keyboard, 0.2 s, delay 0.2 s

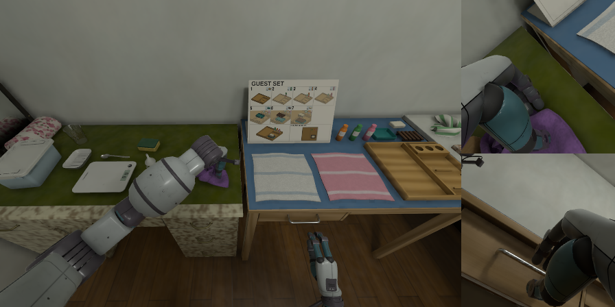R 311 737 250, -1 24 97, 0 -97 24, 26, tips 21 35 153, 30 81 154, 5 81 154. L -46 647 524, -1 100 -3, -12 -3 -99, 37, tips 21 -29 153, 30 -86 155, 6 -86 154. Base. Head 0 46. Camera 1394, 0 72 70, 100 0 0

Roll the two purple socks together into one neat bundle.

L> f1 s3 x13 thumb 1 -1 0 index 0 3 0 middle 0 3 0
